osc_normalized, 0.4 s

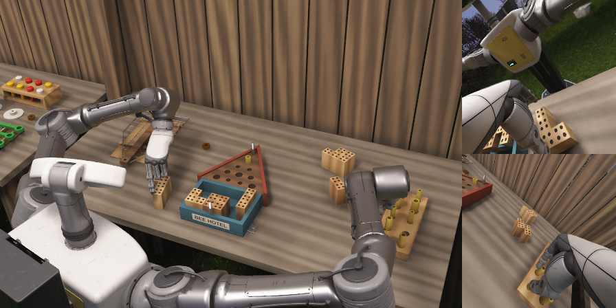R 679 -409 117, -1 1 -100, 93 37 0, 14, tips 15 29 134, 16 72 136, 7 47 80, -10 44 71. L 484 214 91, 0 0 -100, 88 47 0, 70, tips 9 8 134, 16 -110 135, 7 -47 80, -11 -43 71. Base. Camera -431 -839 1188, 62 51 -60, 61 -79 -4

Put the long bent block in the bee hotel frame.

[0.042, -0.115, -0.117, -0.001, 0.004, -0.078, 0.73, 0.000, 0.000, 0.000, 0.000, 0.000, 0.000, 0.000, 0.000, 0.000, 0.000, 0.000, 0.000, 0.000, -0.002, 0.000, 0.000, 0.000, 0.000, -0.36, 0.000, 0.000, 0.000, 0.000, 0.000, 0.000, 0.000, 0.000, 0.000, 0.000, 0.000, 0.000, 0.000, 0.000, 0.000]
